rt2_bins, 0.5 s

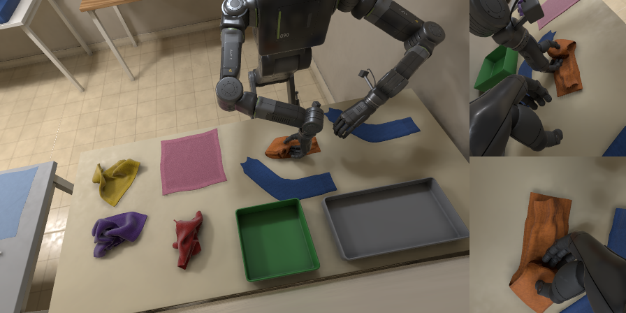R 411 -80 38, -36 -61 -71, 36 61 -71, 32, tips 15 24 124, 21 70 125, 4 70 125, -13 70 122, -28 73 109. L 419 131 111, 0 0 -100, -27 96 0, 50, tips 15 -14 124, 21 -79 125, 4 -79 125, -12 -79 122, -27 -81 110. Base. Camera 920 -311 910, -50 -1 -87, 15 98 -10

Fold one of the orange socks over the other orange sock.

0 131 135 132 128 128 128 171 128 128 128 128 128 128 128 128 128 128 128 128 128 128 128 128 128 128 128 128 128 122 128 128 128 128 128 128 128 128 128 128 128 128 128 128 128 128 128 128
